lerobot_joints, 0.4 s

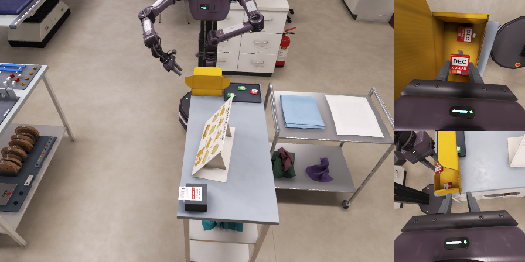R joints 67 41 -64 63 -83 20 21, 558 -175 1037, -9 64 -76, 99 0 -12, 35. L joints 78 18 -105 97 -67 -27 76, 446 10 930, 24 -5 -97, -97 -1 -24, 43. Torso joints 858. Base. Camera 2145 5 2181, -68 -3 -73, -5 100 1
{"right_j1.pos": 66.7, "right_j2.pos": 40.8, "right_j3.pos": -64.4, "right_j4.pos": 63.2, "right_j5.pos": -83.1, "right_j6.pos": 19.8, "right_j7.pos": 21.4, "right_grip.pos": 32, "left_j1.pos": 77.7, "left_j2.pos": 18.3, "left_j3.pos": -104.7, "left_j4.pos": 97.5, "left_j5.pos": -66.5, "left_j6.pos": -27.4, "left_j7.pos": 76.2, "left_grip.pos": 39, "t1.pos": 858.5, "forward.pos": 0.0, "left.pos": 0.0, "turn_left.pos": 0.0}

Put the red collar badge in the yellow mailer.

{"right_j1.pos": 66.7, "right_j2.pos": 40.8, "right_j3.pos": -64.4, "right_j4.pos": 63.2, "right_j5.pos": -83.1, "right_j6.pos": 19.9, "right_j7.pos": 21.3, "right_grip.pos": 32, "left_j1.pos": 70.7, "left_j2.pos": 14.8, "left_j3.pos": -106.8, "left_j4.pos": 82.3, "left_j5.pos": -59.8, "left_j6.pos": -21.3, "left_j7.pos": 65.5, "left_grip.pos": 34, "t1.pos": 858.5, "forward.pos": 0.1, "left.pos": 0.0, "turn_left.pos": 0.0}
